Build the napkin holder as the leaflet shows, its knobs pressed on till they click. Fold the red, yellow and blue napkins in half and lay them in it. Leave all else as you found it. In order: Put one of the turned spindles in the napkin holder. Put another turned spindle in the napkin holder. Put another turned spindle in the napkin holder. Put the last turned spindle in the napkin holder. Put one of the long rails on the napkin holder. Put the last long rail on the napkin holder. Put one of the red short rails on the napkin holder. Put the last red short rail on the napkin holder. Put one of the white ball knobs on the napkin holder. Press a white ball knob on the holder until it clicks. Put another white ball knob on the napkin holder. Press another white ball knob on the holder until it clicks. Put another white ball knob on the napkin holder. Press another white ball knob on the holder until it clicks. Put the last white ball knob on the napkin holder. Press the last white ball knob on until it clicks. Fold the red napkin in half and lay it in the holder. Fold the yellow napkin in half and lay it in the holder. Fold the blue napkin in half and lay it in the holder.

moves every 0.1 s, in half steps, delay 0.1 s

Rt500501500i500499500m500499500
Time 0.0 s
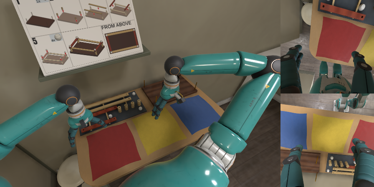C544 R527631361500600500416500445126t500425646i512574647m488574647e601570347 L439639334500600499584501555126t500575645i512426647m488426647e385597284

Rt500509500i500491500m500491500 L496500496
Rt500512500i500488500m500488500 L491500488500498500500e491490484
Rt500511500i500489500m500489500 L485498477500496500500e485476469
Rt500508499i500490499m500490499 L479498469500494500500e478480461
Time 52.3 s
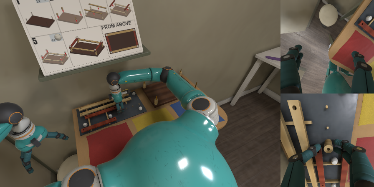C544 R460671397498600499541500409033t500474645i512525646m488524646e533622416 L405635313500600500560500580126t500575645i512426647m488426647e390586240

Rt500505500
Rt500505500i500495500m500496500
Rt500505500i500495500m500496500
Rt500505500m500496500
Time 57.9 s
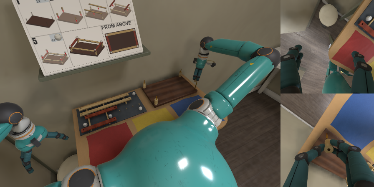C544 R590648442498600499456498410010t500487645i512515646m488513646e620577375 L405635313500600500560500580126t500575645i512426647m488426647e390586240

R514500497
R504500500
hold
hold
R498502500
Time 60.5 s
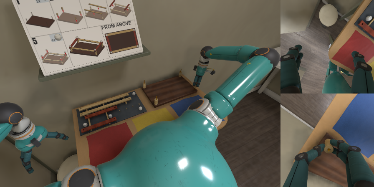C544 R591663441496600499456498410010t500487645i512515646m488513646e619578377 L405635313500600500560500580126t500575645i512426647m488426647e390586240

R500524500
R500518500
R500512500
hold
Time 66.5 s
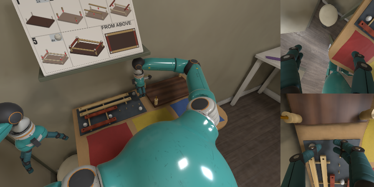C544 R488664423499600503541503409030t500476646i512523647m488523646e561615420 L405635313500600500560500580126t500575645i512426647m488426647e390586240

R412504492
R411504490
R411504490
R413502490
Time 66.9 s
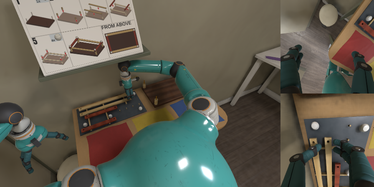C544 R471665421499600503541503409030t500476646i512523647m488523646e546617419 L405635313500600499560500580126t500575645i512426647m488426647e390586240

R416504492
R420504492
R428504491
R440502493
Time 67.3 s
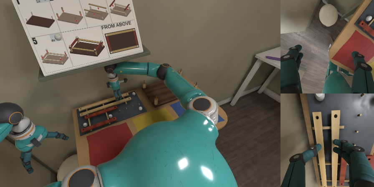C544 R451666418499600502541503409030t500476646i512523647m488523646e524617413 L405635313500600500560500580126t500575645i512426647m488426647e390586240

R450504492
R454504492
R458506494
R460506494
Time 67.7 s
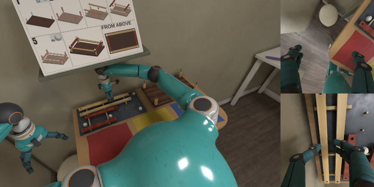C544 R440667417499600503541503409030t500476646i512523647m488523646e513616407 L405635313500600500560500580126t500575645i512426647m488426647e390586240

R466506494
R476506495
R488502499
R496500500
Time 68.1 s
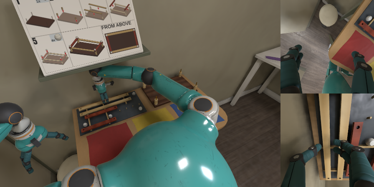C544 R433668415499600503541503409030t500476646i512523647m488523646e508616403 L405635313500600500560500580126t500575645i512426647m488426647e390586240

hold
hold
R502502502
R506504504
R508506506
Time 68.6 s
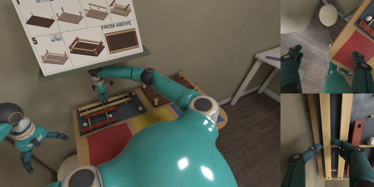C544 R433668416499600503541503409030t500476646i512523647m488523646e508616404 L405635313500600500560500580126t500575645i512426647m488426647e390586240

R510506508
R508508506
R504512504
R502514500
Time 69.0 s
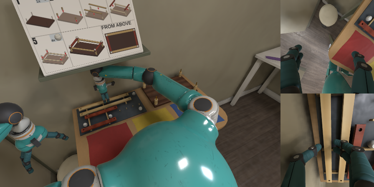C544 R435670417499600503541503409030t500476646i512523647m488523646e510617405 L405635313500600500560500580126t500575645i512426647m488426647e390586240

R500516500
R500512500
R500508500
R500504500
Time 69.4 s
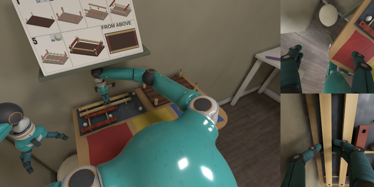C544 R435673417499600503541503409030t500476646i512523647m488523646e510618405 L405635313500600500560500580126t500575645i512426647m488426647e390586240

hold
Rm500501501
hold
Rt500505500i500496500m500497501
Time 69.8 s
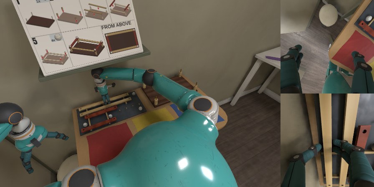C544 R435673417499600503541503409030t500476646i512523647m488522647e510619405 L405635313500600500560500580126t500575645i512426647m488426647e390586240

Rt500506500i500495500m500495500
R500502500t500506500i500495500m500495500
Rt500506500i500495500m500494500
R500500500t500503500i500495500m500494500
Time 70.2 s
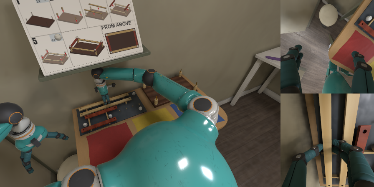C544 R435673417499600503541503409020t500482646i512519647m488518647e510619405 L405635313500600500560500580126t500575645i512426647m488426647e390586240

Rt500506497i500496498m500495498
Rt500512494i500492496m500491496
Rt500518492i500488495m500488495
Rt500516493
Rm500488495
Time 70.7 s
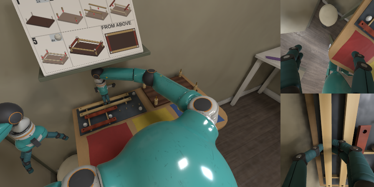C544 R435673417499600503541503409017t500483645i512517646m488517647e510619405 L405635313500600500560500580126t500575645i512426647m488426647e390586240

hold
hold
R500494500
R500486500
R500480500
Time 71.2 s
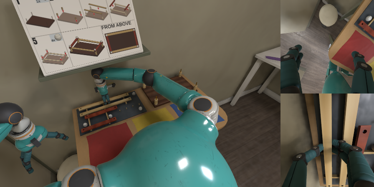C544 R435673417499600503541503409017t500483645i512517646m488517646e510618405 L405635313500600500560500580126t500575645i512426647m488426647e390586240

R502478498
R508480496
R514484493
R526488491
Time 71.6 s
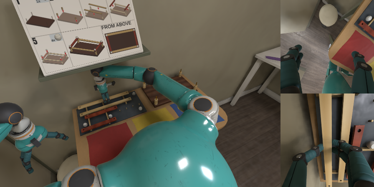C544 R436669416499600503541503409017t500483645i512517646m488517646e511616406 L405635313500600500560500580126t500575645i512426647m488426647e390586240

R535492486
R543492482
R545492480
R543492480
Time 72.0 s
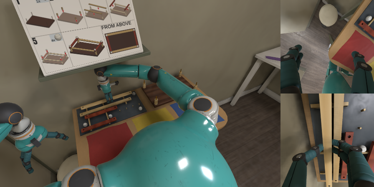C544 R444666413498600503541504409017t500483645i512517646m488517646e521617411 L405635313500600500560500580126t500575645i512426647m488426647e390586240

R541494480
R535492484
R529494487
R522496491
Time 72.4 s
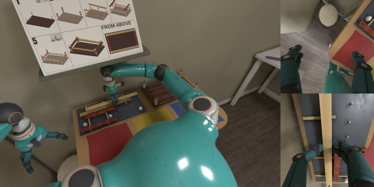C544 R452665410498600503541504409017t500483645i512517646m488517646e527617414 L405635313500600500560500580126t500575645i512426647m488426647e390586240

R516498493
hold
hold
hold
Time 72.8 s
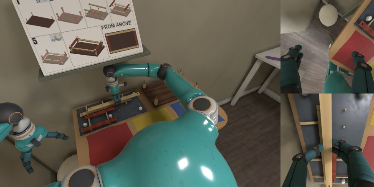C544 R456664408499600503541503409017t500483645i512517646m488517646e530617415 L405635313500600500560500580126t500575645i512426647m488426647e390586240

R506498502
R514498505
R522500509
R529500511
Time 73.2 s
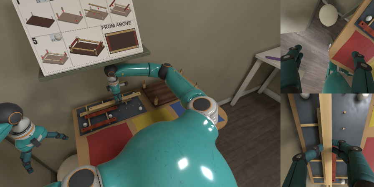C544 R458664409499600503541503409017t500483645i512517646m488517646e533617416 L405635313500600500560500580126t500575645i512426647m488426647e390586240

R537498512
R545498518
R555498521
R561498523
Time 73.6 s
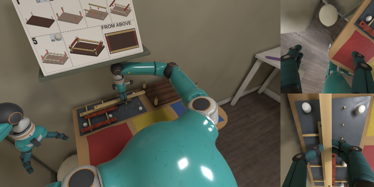C544 R466664412499600503541504409017t500483645i512517646m488517646e539617418 L405635313500600500560500580126t500575645i512426647m488426647e390586240

R569498525
R575498526
R580498530
R582498532
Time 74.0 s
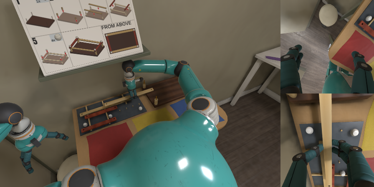C544 R484663419498600504541504409017t500483645i512517646m488517646e559616420 L405635313500600500560500580126t500575645i512426647m488426647e390586240

R582498530
R584498530
R582498530
R580496530
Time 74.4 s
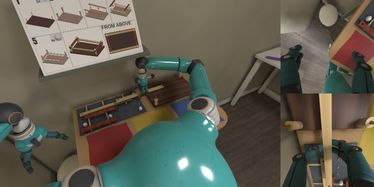C544 R500663425499600504541504409017t500483645i512517646m488517646e572614418 L405635313500600500560500580126t500575645i512426647m488426647e390586240

R574494531
R565492529
R559486529
R558482531502500500500
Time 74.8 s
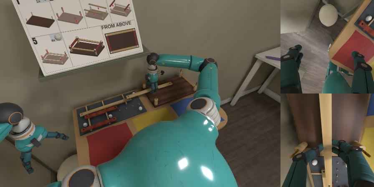C544 R516661433498600503541504409017t500483645i512517646m488517646e590609413 L405635313500600500560500580126t500575645i512426647m488426647e390586240

R554480533504500502500
R554480533504500502500
R556480533504500500500
R554480533
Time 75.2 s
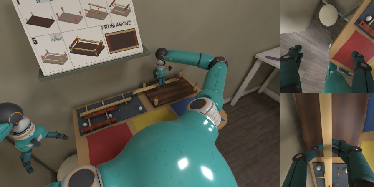C544 R528657440497600506541507409017t500483645i512517646m488517646e598604408 L405635313500600500560500580126t500575645i512426647m488426647e390586240

R552480536502500502500
R548484540502500502500
R542488544
R534492548
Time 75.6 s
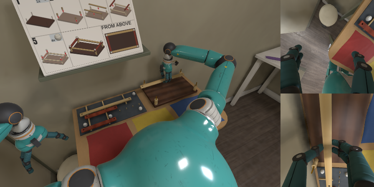C544 R537654447496600507541508409017t500484645i512517646m488517646e603601404 L405635313500600500560500580126t500575645i512426647m488426647e390586240

R526494545
R520498539
R512498531e490500506
R503500526
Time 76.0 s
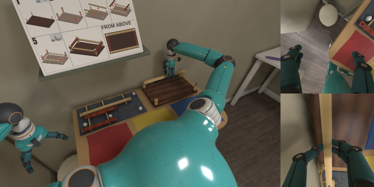C544 R543653458496600507541508409017t500484645i512517646m488517646e602601405 L405635313500600500560500580126t500575645i512426647m488426647e390586240

R497500524
R495502524
R491502524
R491502522
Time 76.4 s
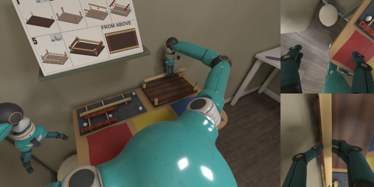C544 R541653463496600507541508409017t500484645i512517646m488517646e598603408 L405635313500600500560500580126t500575645i512426647m488426647e390586240

R493502520
R493502516
Rt500514495i500487496m500487495
hold
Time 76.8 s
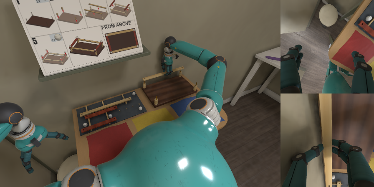C544 R540653466496600508541508409017t500484645i512518646m488517646e595604410 L405635313500600500560500580126t500575645i512426647m488426647e390586240

hold
R498500502502500500500
R498502502
R496502502502500500500
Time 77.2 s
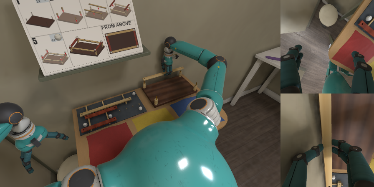C544 R540653466496600509541510409017t500483645i512517646m488517646e595604409 L405635312500600500560500580126t500575645i512426647m488426647e390586240

R496504504504500500500
R494504504
hold
R494504502500498500500
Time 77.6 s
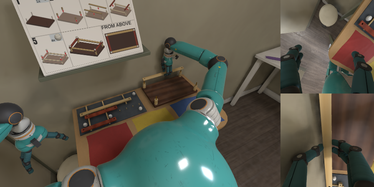C544 R540654466496599511540512409016t500484645i512517647m488517646e596604409 L405635312500600500560500580126t500575645i512426647m488426647e390586240

hold
hold
hold
R496502502500500500500
R496502502502500502500
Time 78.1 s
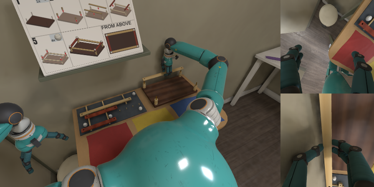C544 R540654467495599512541513410017t500484646i512517647m488517646e596604409 L405635312500600500560500580126t500575645i512426647m488426647e390586240

R496500500504498502500
R498500498506498502500
R500500498506500502500
R500500498504500502500
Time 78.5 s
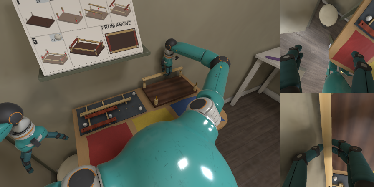C544 R539654467493598517541518410017t500483646i512517647m488517646e599603407 L405635313500600500560500580126t500575645i512426647m488426647e390586240

hold
hold
R502502498
R502504498
R502506500
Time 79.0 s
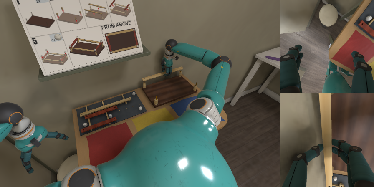C544 R539654466493598518541519411017t500483646i512517647m488517646e600603407 L405635313500600500560500580126t500575645i512426647m488426647e390586240

R502506500
R500506500
R500508500
R500508500
